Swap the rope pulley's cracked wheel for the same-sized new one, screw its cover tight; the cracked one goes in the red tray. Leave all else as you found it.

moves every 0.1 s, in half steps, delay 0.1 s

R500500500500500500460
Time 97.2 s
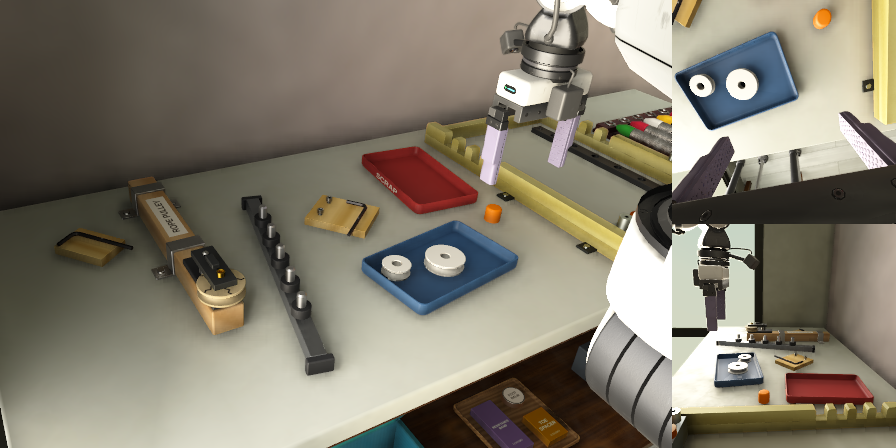C531 R569589430500600499587501550110e638543373

R483502494500502500460
R458504484500502500460
R432506476500504500500
R412508469500506500466
R403510463500506500500
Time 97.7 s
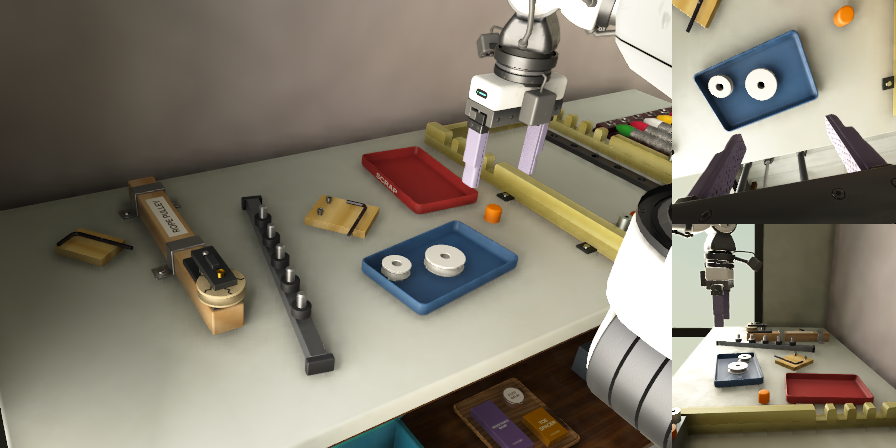C531 R556590425500600499588500547069e633541380

R401510462501506502500e448500556
R401510464501508502500e446512561
R401510464501508502500
R401510464500506500500
R401510464500506500500e423504556
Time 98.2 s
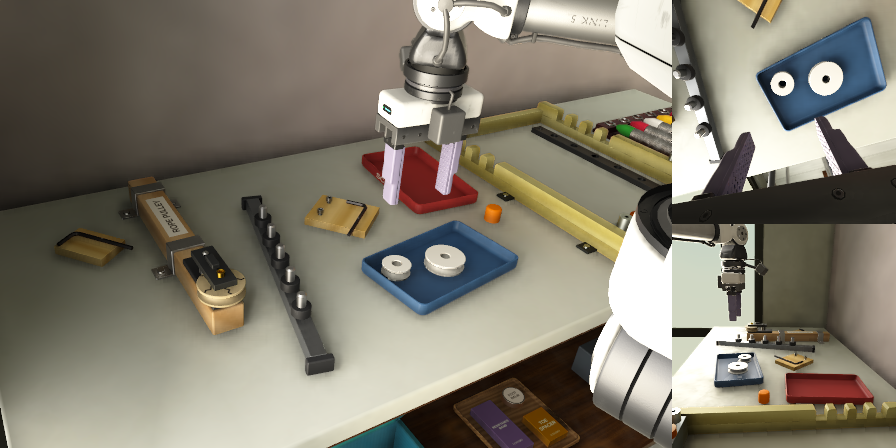C531 R529593415500600500591500541064e616539394

R401510464501506502500e419518558
R401510464499506503500
R401510464498506501500
R401512464500506500500
R401516464501506502500e402522536
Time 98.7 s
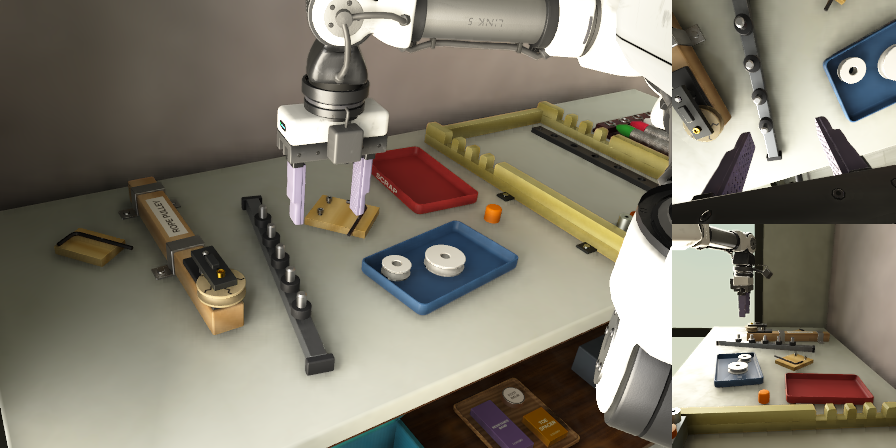C531 R502596406501600500593500536064e592540407

R404518465501506502500e399532533
R412520469501506502500
R423518471501506502500
R450512480
R480504492
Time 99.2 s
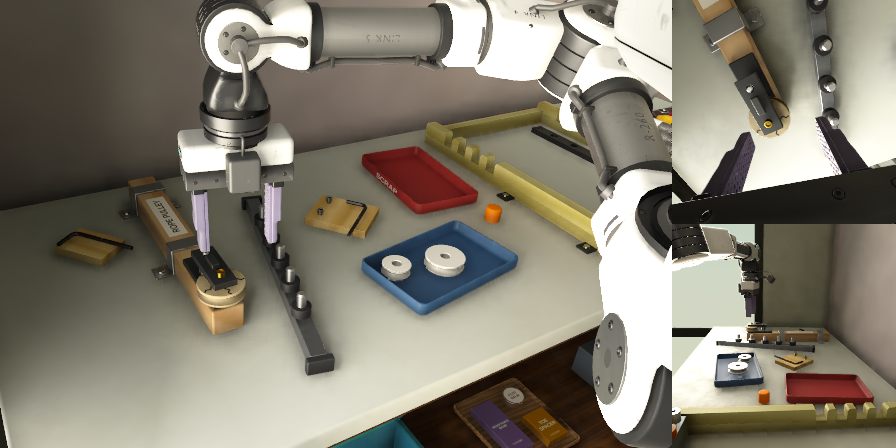C531 R480601398500600500595500531064e569544412

hold
R502500499500500500500
R500500500500500500460
R498506501500502500460
R496514500500504500460
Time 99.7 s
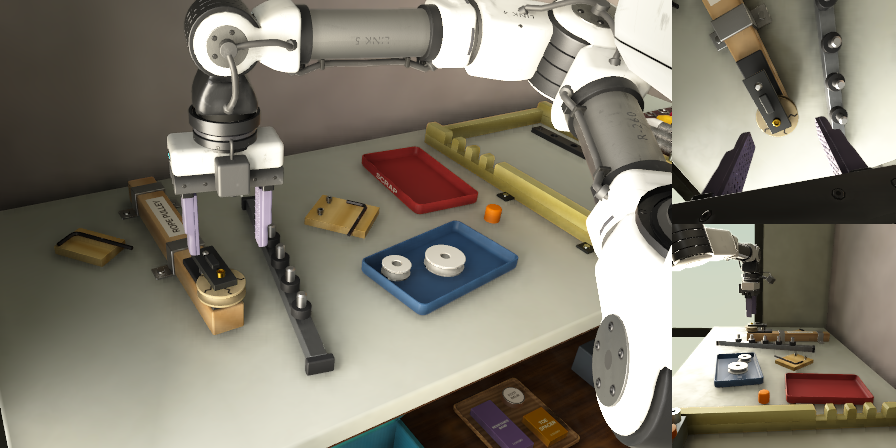C531 R480601398500600500595500530064e569544412

R494522496500504500500
R492524496500504500462
R492522496500504500500
R495522498500504500500
R495520498500504500500
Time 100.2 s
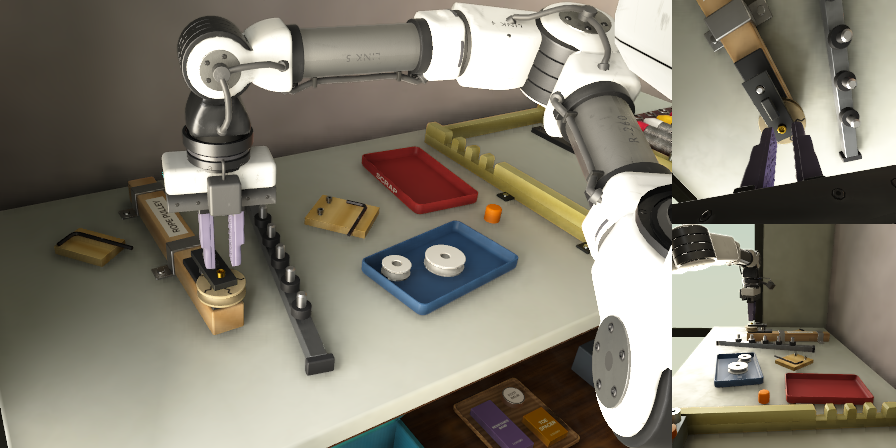C531 R478607397500600500596500527017e567546413

R497518499
R500512500
R500506500
hold
R500500500500500500483
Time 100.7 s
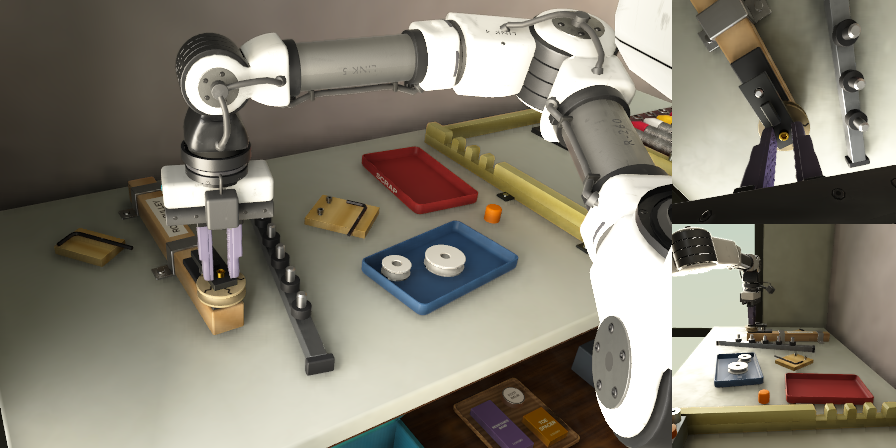C531 R478610397500600500597500526017e566547413

hold
hold
hold
hold
R500500500500484500500
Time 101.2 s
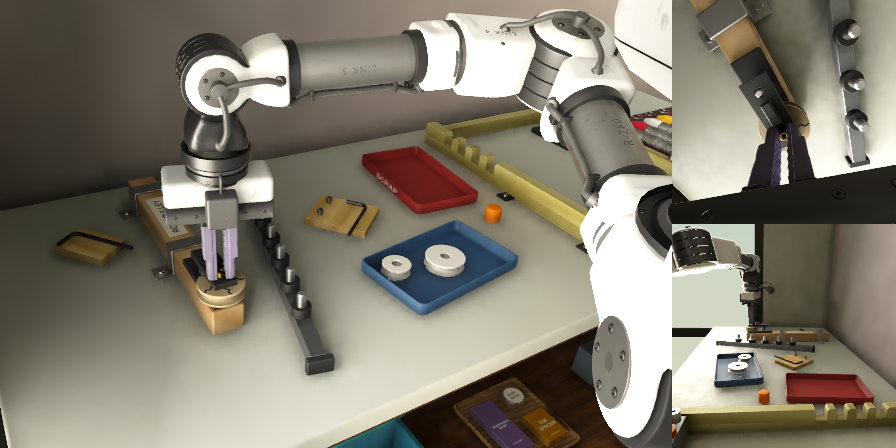C531 R478610397500600500597500526008e566548413

R500500500500458500500
R500500500500442500500
R500500500500440500500
R500500500500440500500
R500500500500438500510
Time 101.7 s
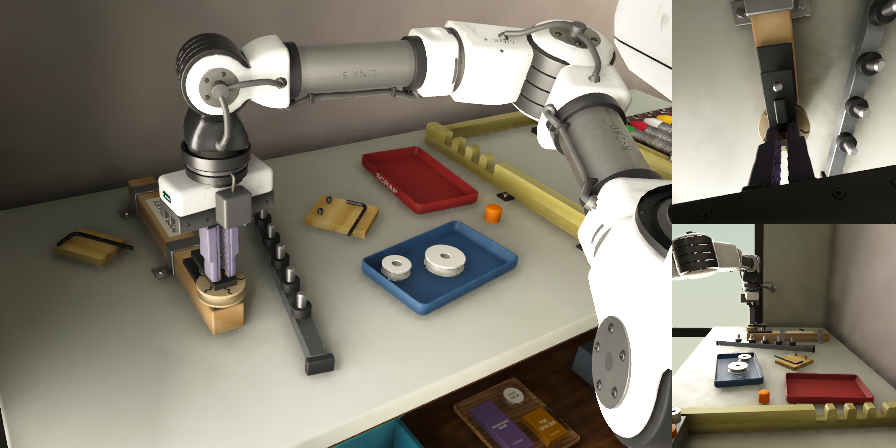C531 R478610396500600500573500568008e566551414

R500500500500454500506
R500500500500480500500
hold
hold
hold
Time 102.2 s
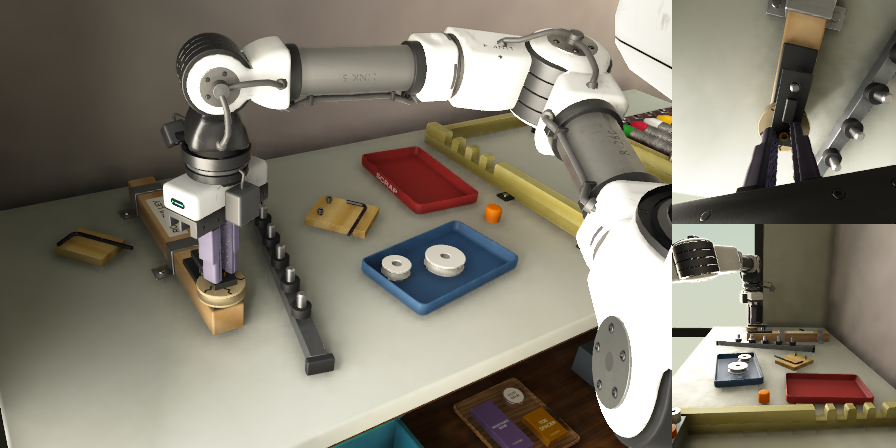C531 R478610396500600500557500582014e566553415

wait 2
R500500500500540500500
R503500501500574500500
R507498502500556500500
R511498502
R516500492
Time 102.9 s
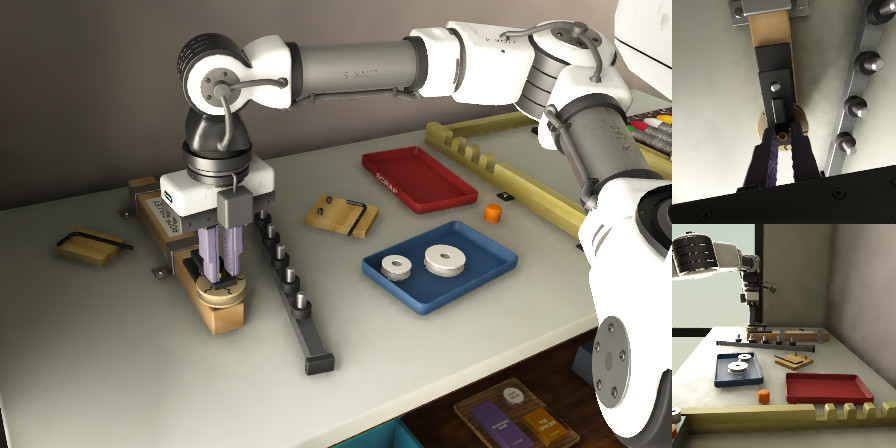C531 R478610397500600500583500556015e567550414

R518500480500502500500
R506500481502516499500
R491500486501526497500
R480500503499518498500
R478500521
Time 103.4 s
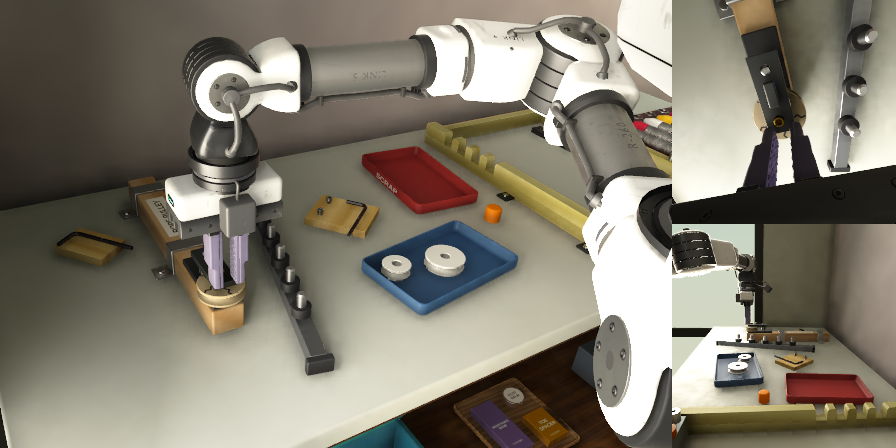C531 R479610393500600500589500545014e566549414

R477500530
R479500529
R493500522501484502500
R511500513501472502500
R522500496501478502500
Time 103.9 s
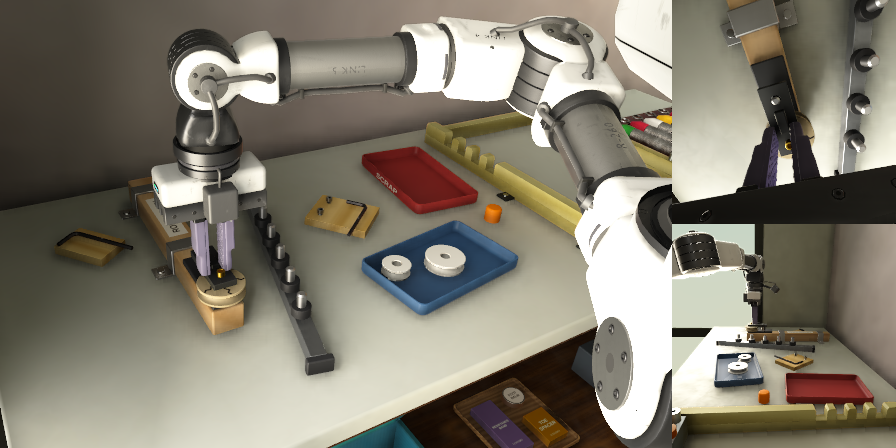C531 R476610399501600500586499550014e566550414

R521500482
R524500468
R523500470499502498500
R507500478499516498500
R489500487499526498500
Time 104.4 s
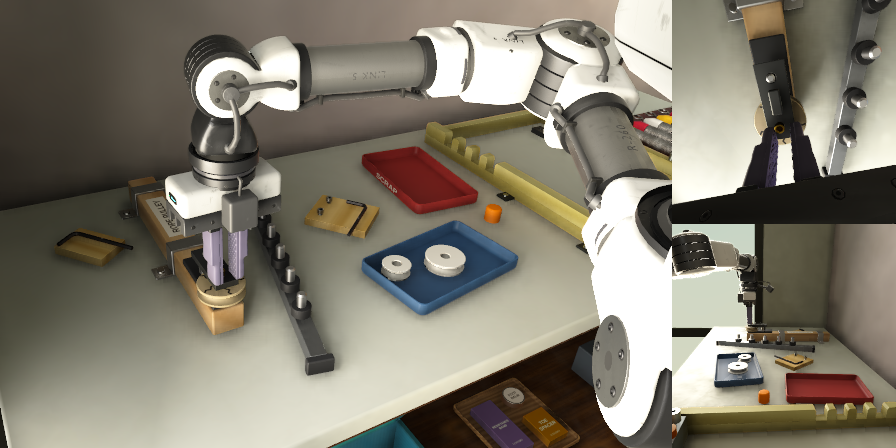C531 R480610394499600500584501554014e569549414

R480500503499520498500
R480500520
R477500530
R479500529501496502500
R493500522501484502500
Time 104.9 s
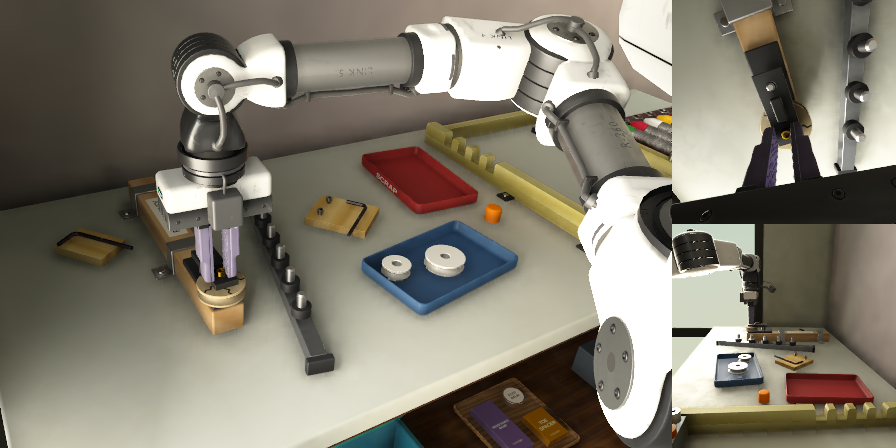C531 R476610398501600500590499544015e564549414

R511500513499472503500
R521500499501480502500
R519500482500490500500
R512500476499482498500
R502500489499470498500
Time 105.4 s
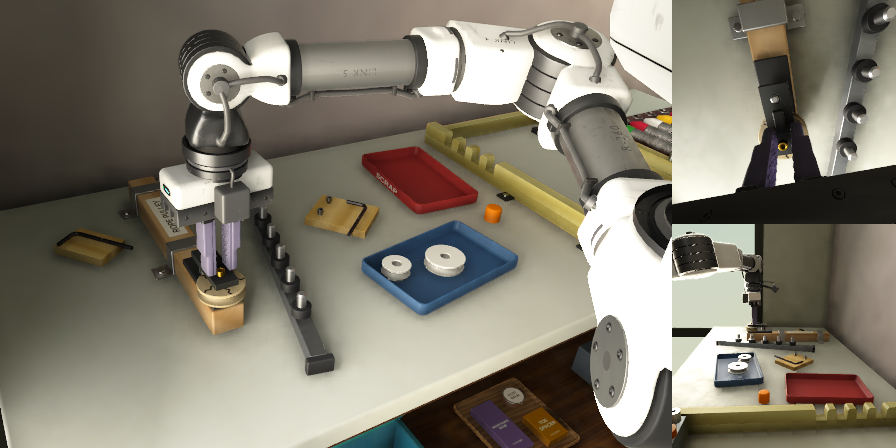C531 R478610397499600500582501558015e567551414

R495500498499478498500
hold
hold
hold
R507500502500516500500
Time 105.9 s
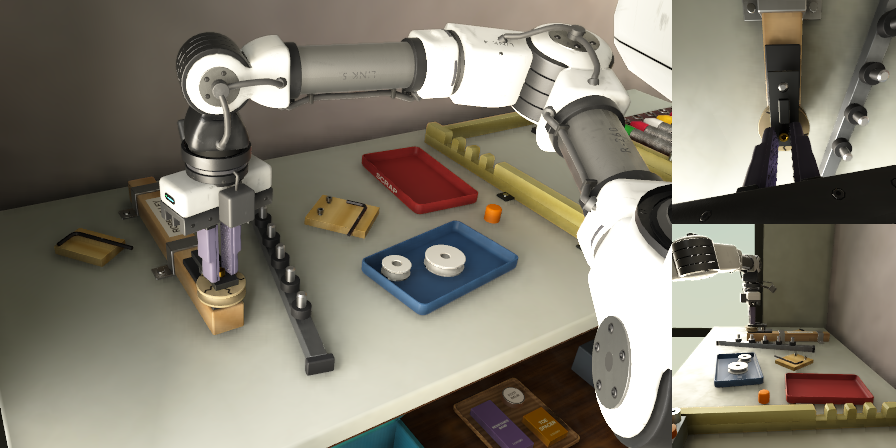C531 R478610397500600500574500567014e566551414

R513500501500530500500
R515500490500522500500
R516500481502510499500
R506500481502516499500
R491500486499528498500
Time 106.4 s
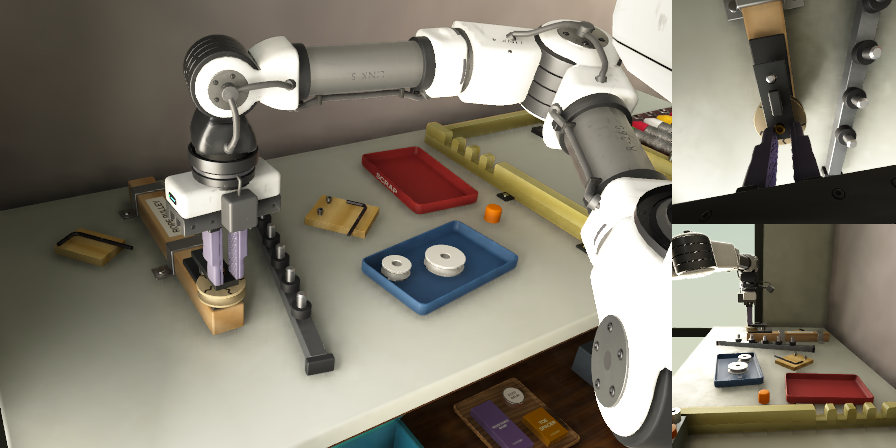C531 R480610394499600500584500554014e568549414

R480502503497520499500
R480500520500508500500
R479500529
R478500527500496500500
R493500522501482502500
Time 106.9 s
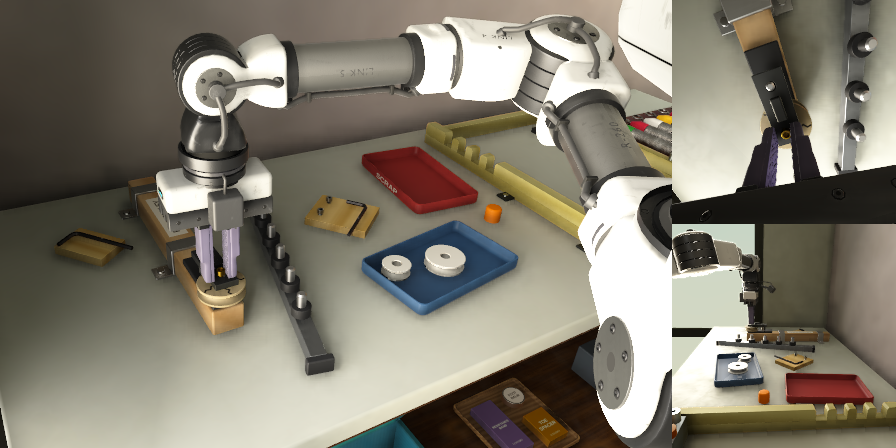C531 R477610398501600500590499543015e564549414

R509500514499472503500
R521500499500480500500
R521500482500492500500
R527500469
R523500470500502500500
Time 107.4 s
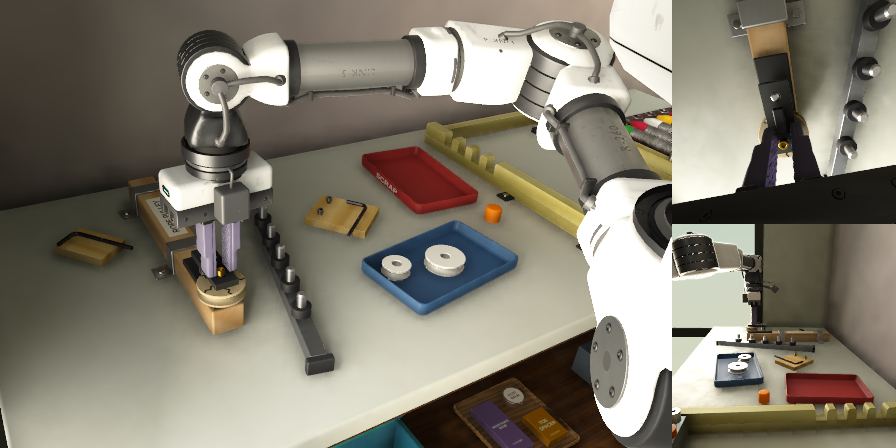C531 R478610397499600500583501556015e568550414

R507500478499516498500
R489500487499528498500
R480500503499520498500
R480500520
R479500529
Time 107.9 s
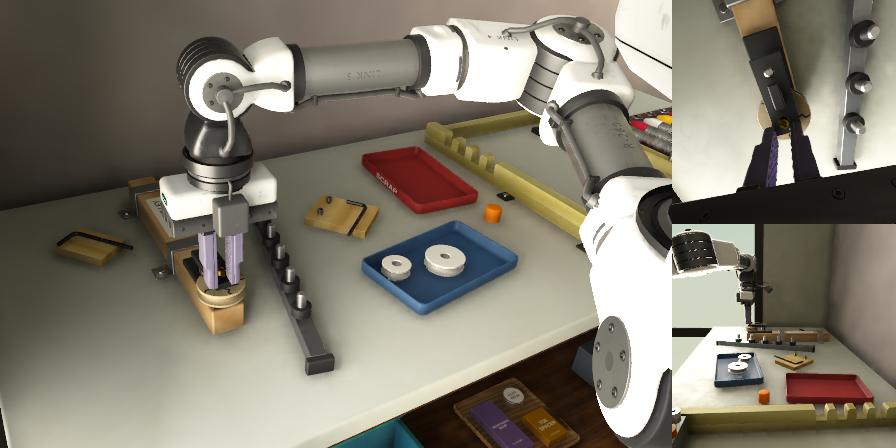C531 R478610394501600499590499544015e566549414

R478500527501496502500
R493500522501484502500
R509500514501472502500
R521500499501480502500
R521500482
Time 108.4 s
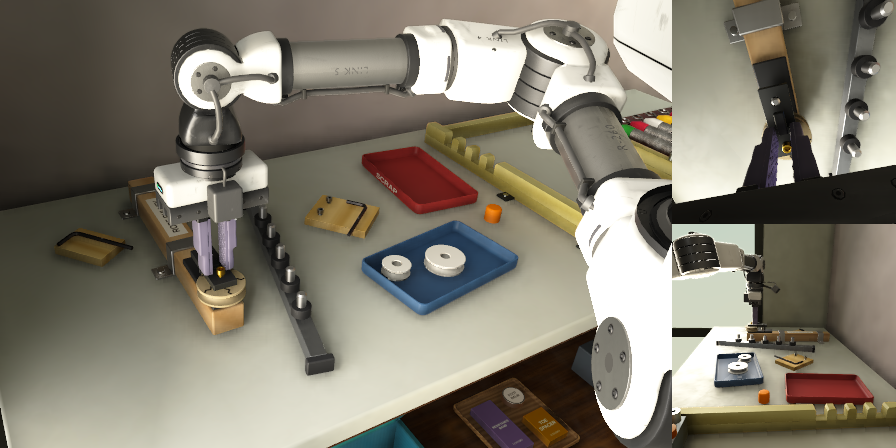C531 R477610400500600500584500555015e567551414

R526500467e514488497
R525500469501502497500
R507500478499514498500
R489500487499526498500
R479500501499520498500
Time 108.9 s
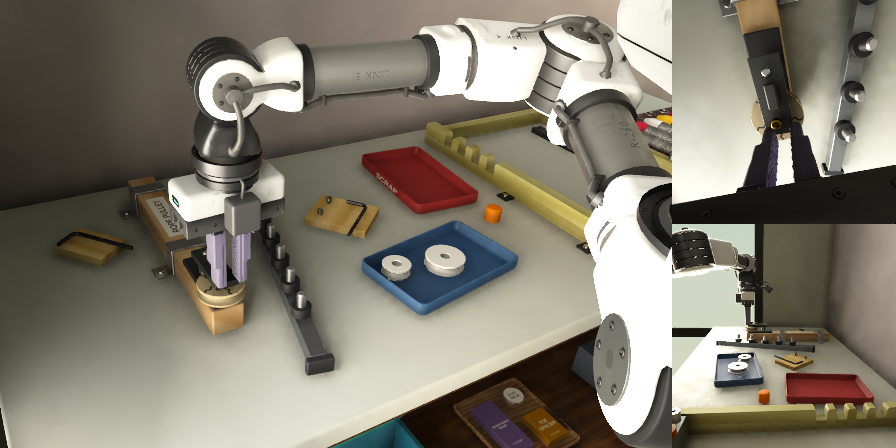C531 R480610393499600500587500550014e567548414

R479500518500508500500
R479500529
R480500527500496500500
R495500521500484500500
R511500513499472503500
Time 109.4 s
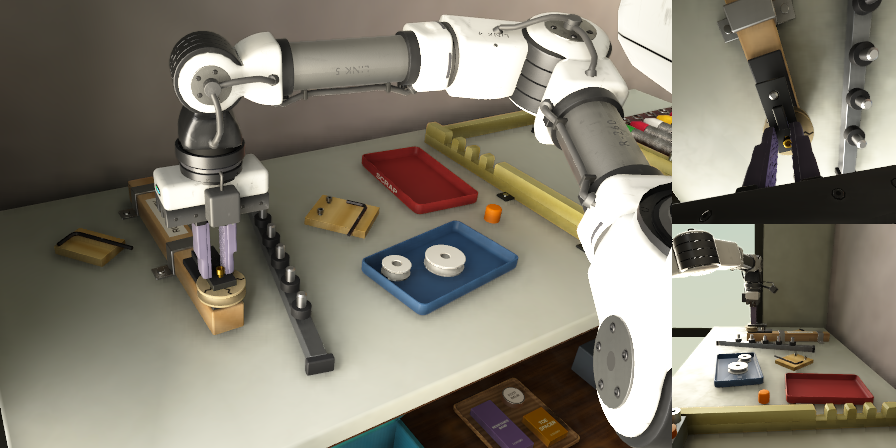C531 R476610399501600500589499546014e564549414

R523500498501480502500
R519500482500490500500
R512500481499482498500
R499500492499472498500
R495500498501478497500
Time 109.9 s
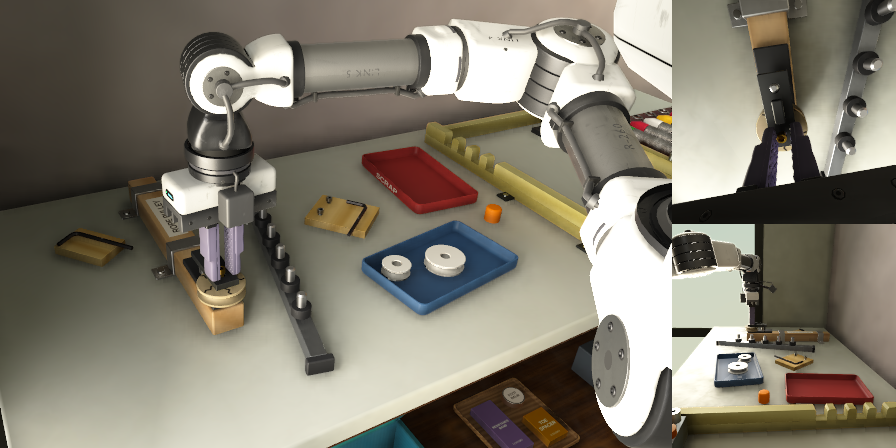C531 R478610397499600500578501563014e567550414

hold
R499500498
hold
R498500501500502500500
R493500511500512500500
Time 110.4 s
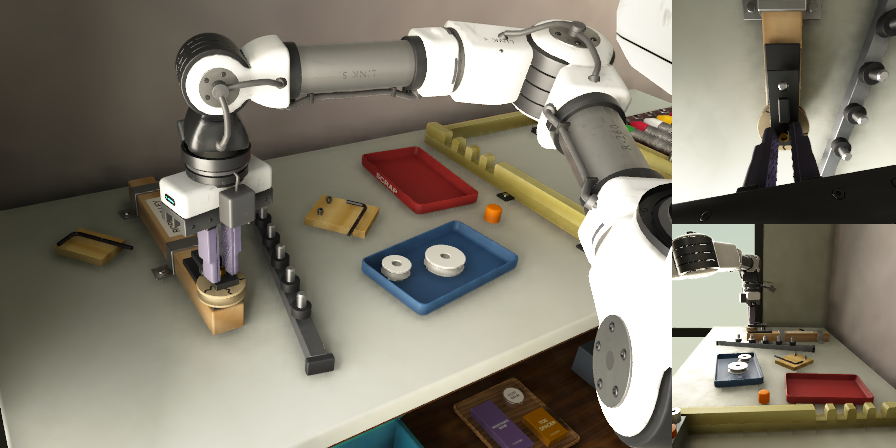C531 R478610397500600500574500567014e566550414

R489500521500524500500
R484502527501528502500
R481502535501528504495
R479502536503518503500
hold
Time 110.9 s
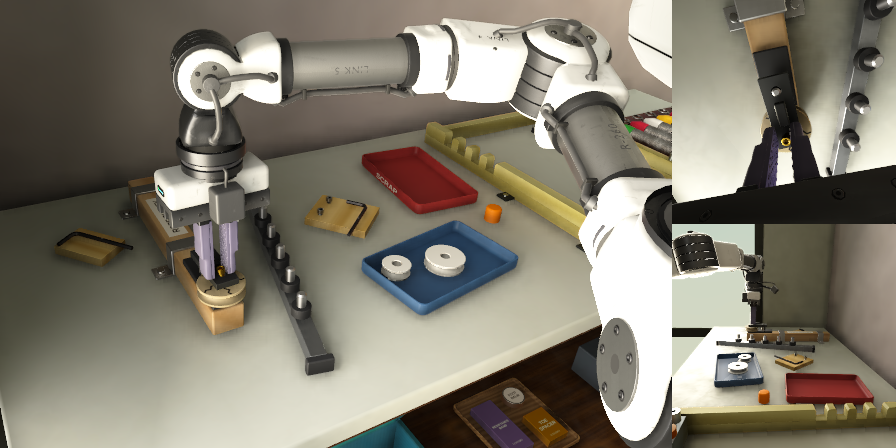C531 R477610397503600496586499551015e564550414

R481502535509502507500
R479502536510502509497
hold
R479502536
R479492536
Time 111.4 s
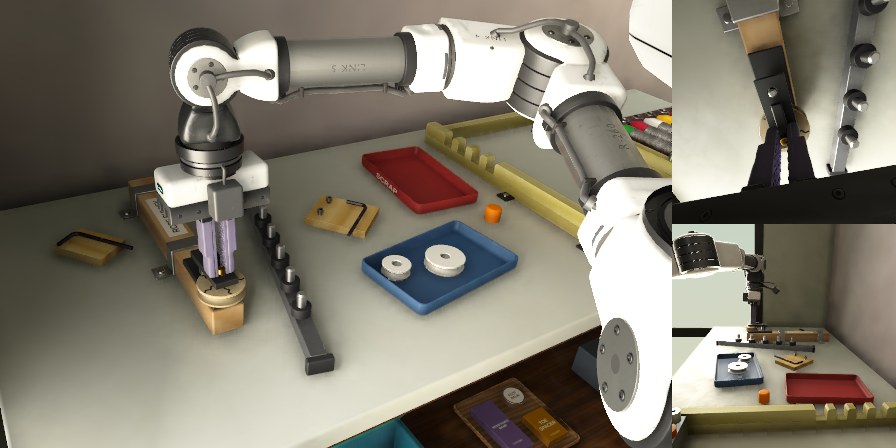C531 R477609398504600495587499550009e564550414

R476482534
R471472530
R457466522
R499504503500500500500
hold
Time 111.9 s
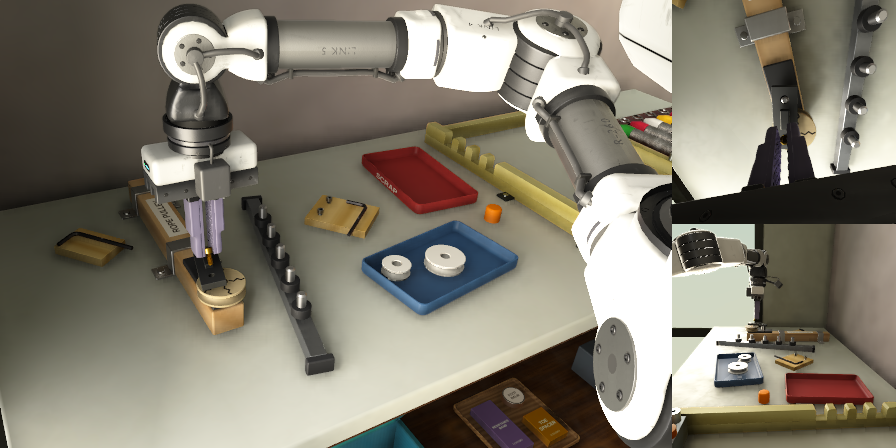C531 R475607399505600495587499550008e562549414

R514510493
hold
hold
R498498501513504506500
R498494501523508511500
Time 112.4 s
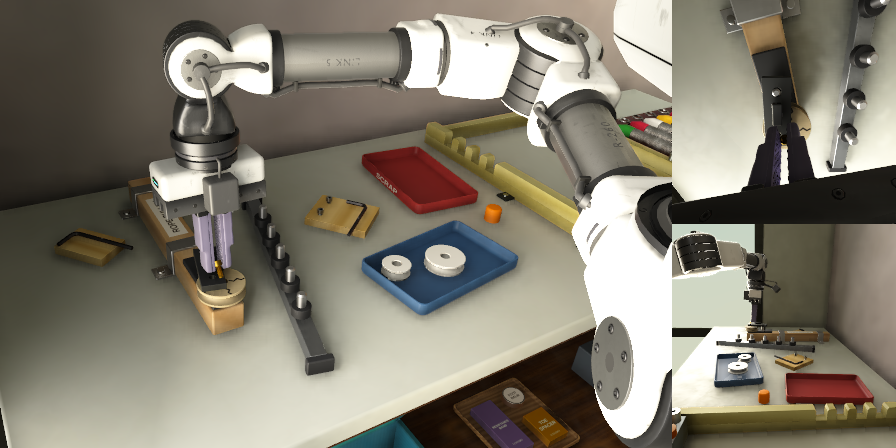C531 R476608398503600498587498549008e563548414

R497492499528510513500
R496494500528510513500
R496496501528510513500e505486496
R498496501528510513500e500504500
R497496499528510513500
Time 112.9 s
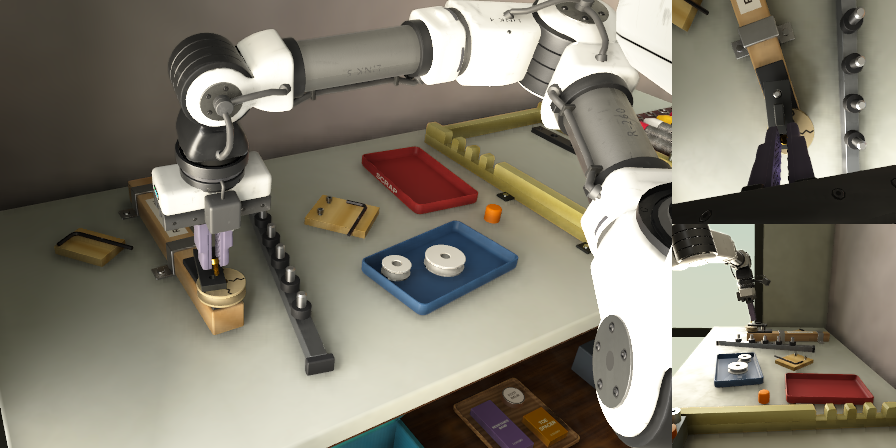C531 R476606398493597525592497540008e565544412

R495496498528510513500e492484495
R495494498530508512500e485496499
R497496499530508512500e480512503
R497498499528510513500
R497498499526510512500
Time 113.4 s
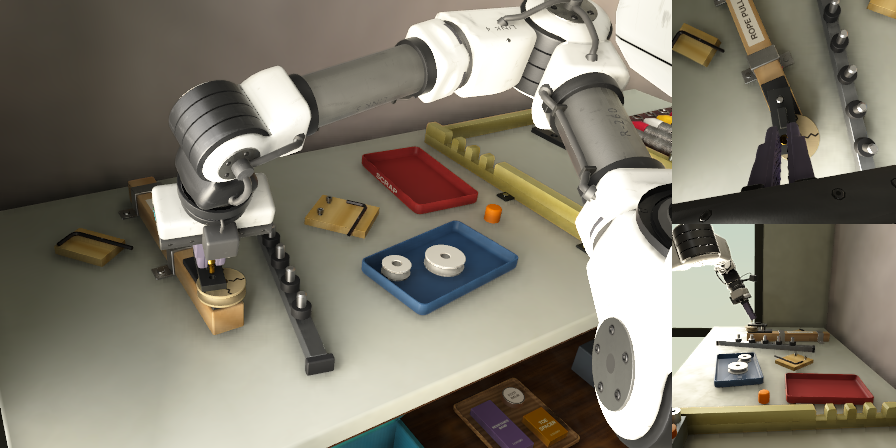C531 R475605397485585551595498531008e561543412

R497498499515506507500
R500500500505502502500
hold
hold
R501504497
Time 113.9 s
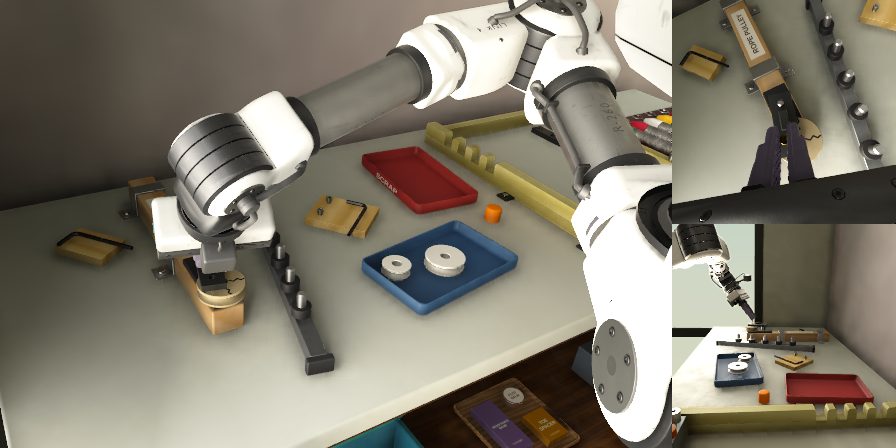C531 R475605397484580558596499528008e559541411

R504506499
R504508499
R502508499
R500508500
R500508500
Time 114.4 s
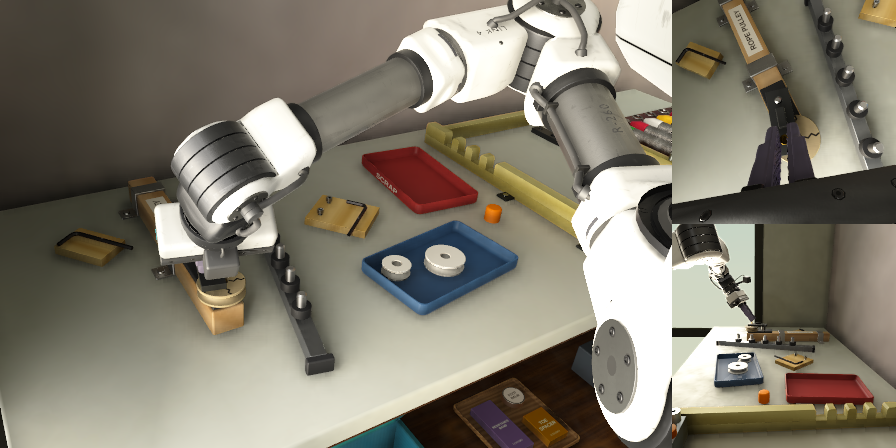C531 R475607397484580557596499528008e559542411

R500508500
R500508500
hold
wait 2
R500500500500500500520
hold
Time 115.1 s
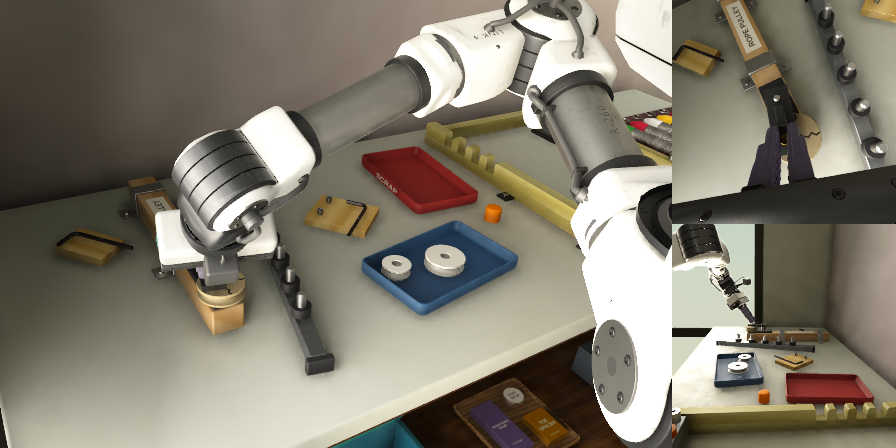C531 R475609397484580557596499528008e559542411

hold
hold
hold
hold
R499500503493500498500
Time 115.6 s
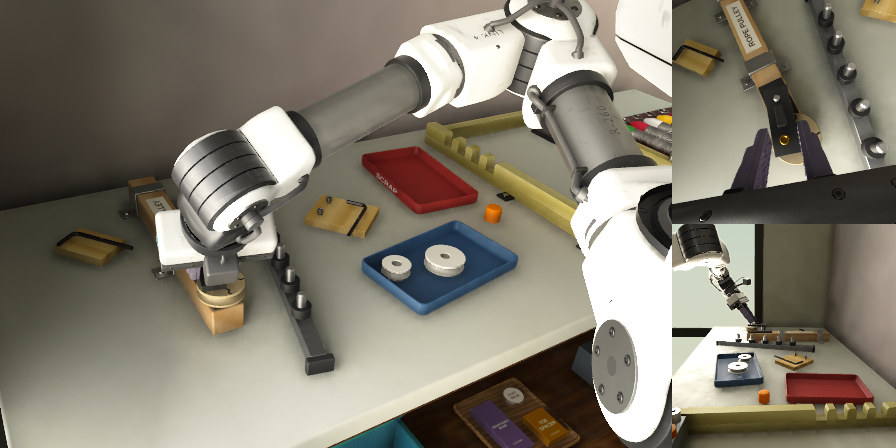C531 R475609397484580557596499528028e559542411

R498498505481500494500
R496496508471500491500
R497498510467498491500
R497502510467498491500
R497502510469500490500e508532510
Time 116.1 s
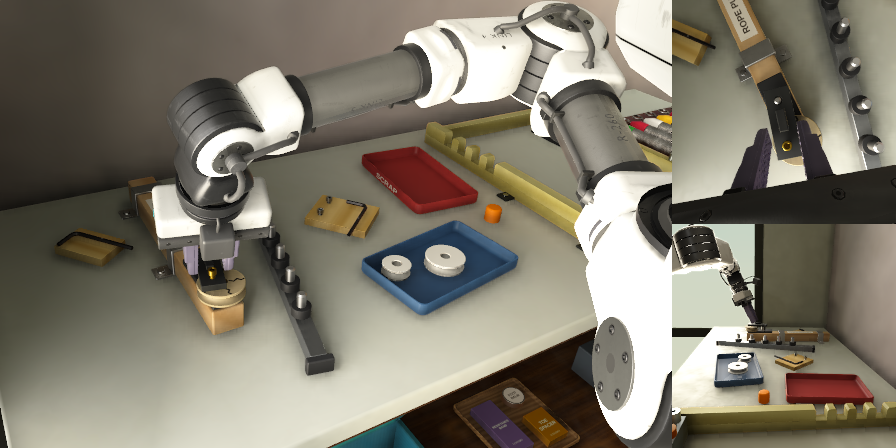C531 R474608399490593535596500529028e563547413

R496504508469500490500
R497504510467498491500
R497506510467498491500
R498508507469500490500
R497506503476500492500
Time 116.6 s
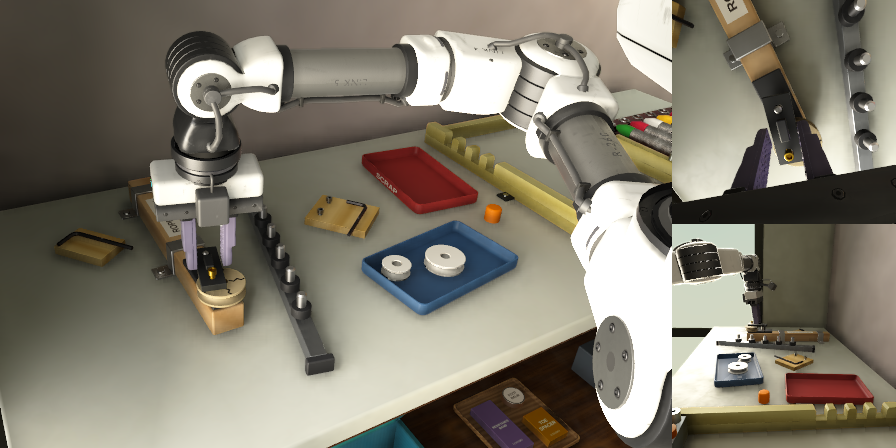C531 R474610401498600505595500530028e563556415

hold
R500500500
hold
hold
R500500500500500500495
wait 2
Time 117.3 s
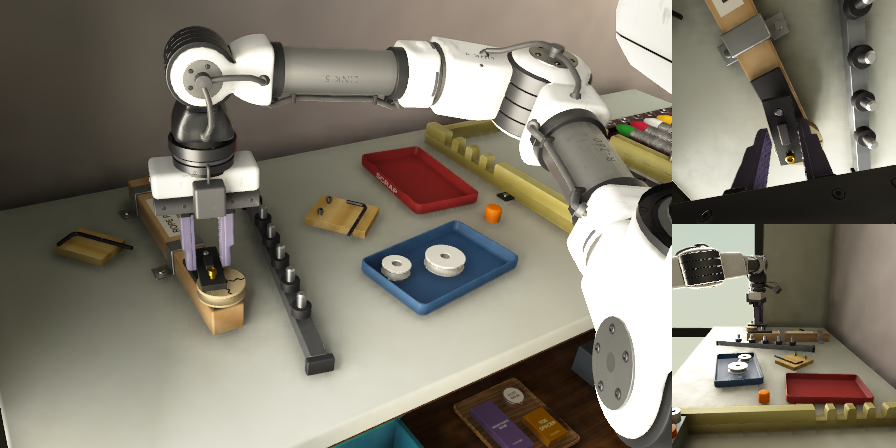C531 R473610401500600500595500530028e563557415

hold
R500500500500500500495
hold
R500500500500500500495
hold
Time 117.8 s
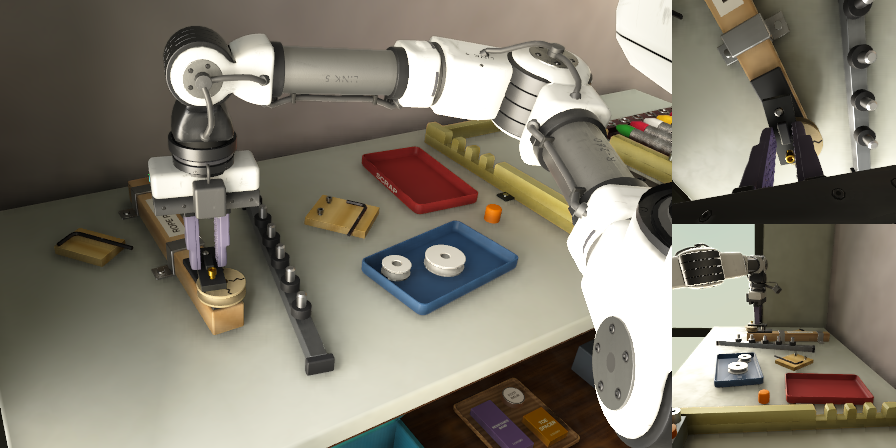C531 R473610401500600500595500530014e563557415

R501500502500500500496
hold
R500500500500500500497
hold
R500494500
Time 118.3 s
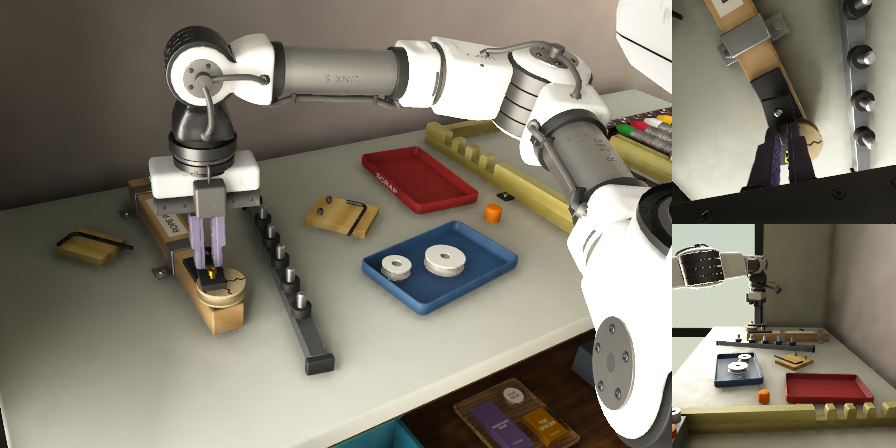C531 R473610401500600500595500530009e563557415

R500484500
R497476499
R490470495500496500500
R470474483500492500500
R441484468500486500500
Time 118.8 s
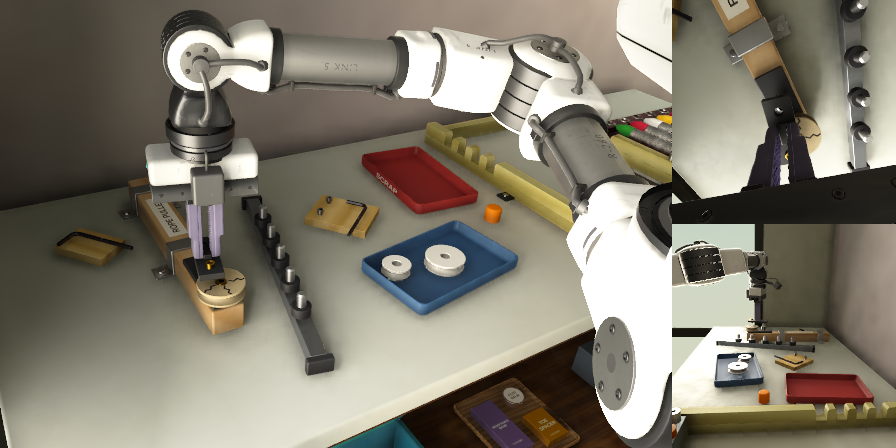C531 R472604401500600500595500532009e559554415

R430510462500482500500
R439548467500480500500
R457570477500482500500
R479572489500484500500
R492560496501490502500
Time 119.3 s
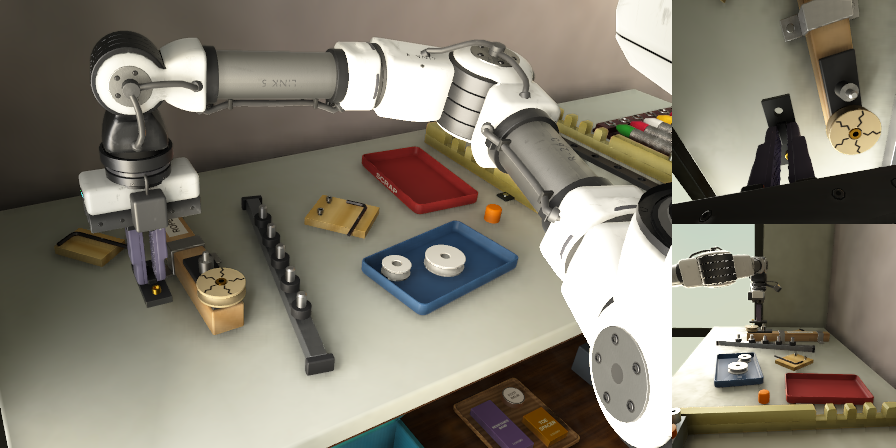C531 R457614393500600500588500547009e545560413

R499544498501494502500
R500534500
R500532500
R500524500
hold
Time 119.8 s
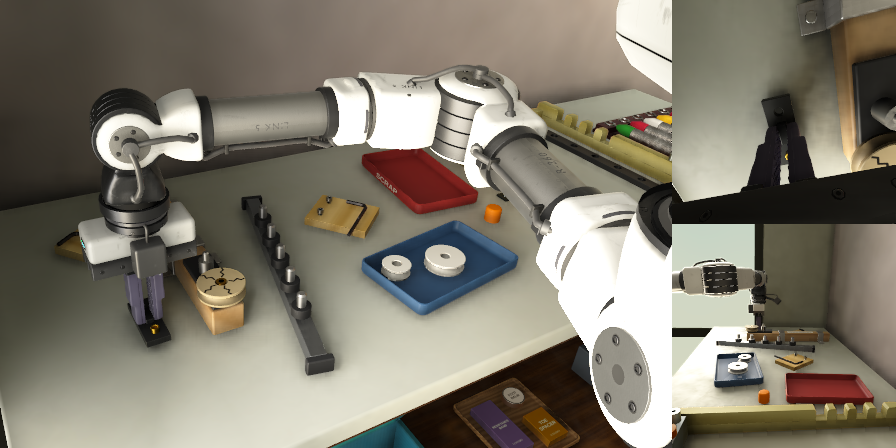C531 R457625392500600500586500550009e545564414

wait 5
R500502500500500500511
hold
hold
R500500500
R500496500500500500540
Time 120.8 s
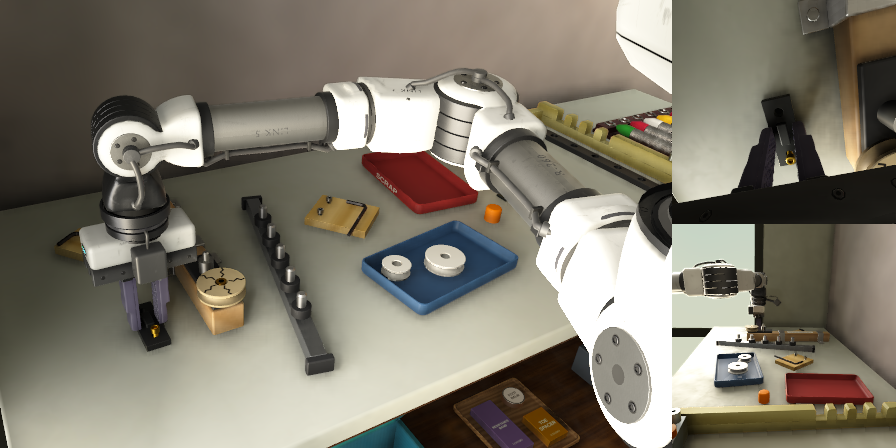C531 R457625392500600500586500550020e545565414

R500476500500500500540
R503454501500500500540
R507432502
R516422503
R541428508
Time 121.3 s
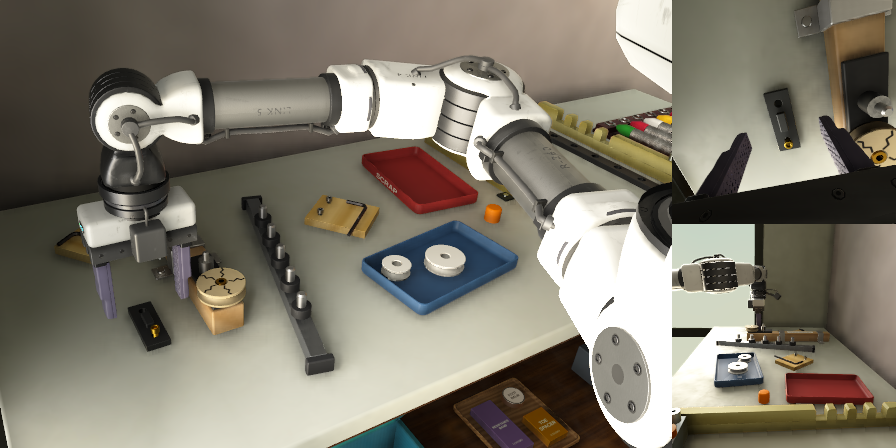C531 R458614393499600500586501550075e547558413

R569446515
R583482516
R580518515
R553540510
R524544506
